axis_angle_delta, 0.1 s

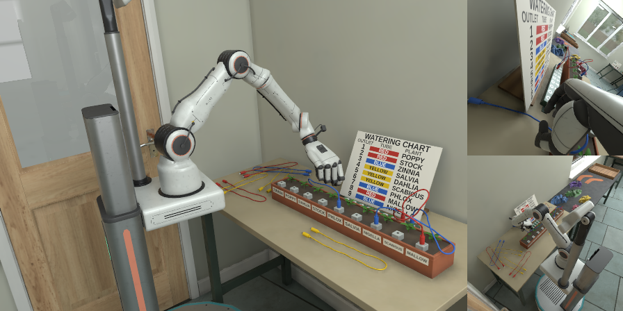R 676 -58 864, 5 1 -100, 11 -99 0, 9, tips 24 45 154, 25 89 156, 9 62 105, -14 57 94, -30 56 84. Base. Camera -261 -1296 1558, 36 87 -33, 90 -41 -10

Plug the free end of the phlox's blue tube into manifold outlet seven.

position: -0.1 -1.3 -2.0; rotation: -0.22 0.91 -0.34 2.7; gripper: 1.0; thumb: 0.0 -0.1 0.0; index: 0.0 0.0 0.0; middle: 0.0 0.0 0.1; ring: 0.0 0.0 0.1; little: 0.0 0.0 0.0
base: 0.0 0.0 0.0
